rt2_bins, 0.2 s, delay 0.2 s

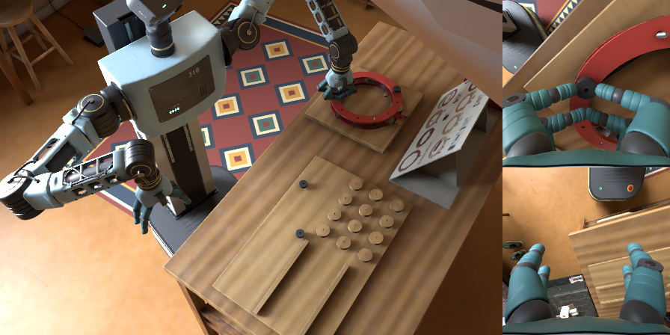R 355 -240 214, 0 0 -100, 0 100 0, 112, tips 19 -66 131, 19 66 131, -19 66 131, -19 -66 131. L 266 481 51, -1 -1 -100, 41 91 -1, 19, tips 19 18 108, 19 -18 108, -19 -5 107, -19 5 107. Base. Camera 1030 -386 1248, -49 31 -81, 62 78 -7

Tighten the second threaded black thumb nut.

0 128 128 128 128 128 128 0 128 128 128 128 128 128 128 128 128 128 128 128 128 128 128 128 128 128 173 128 133 131 128 123 131 128 116 130 128 140 130 128 128 128
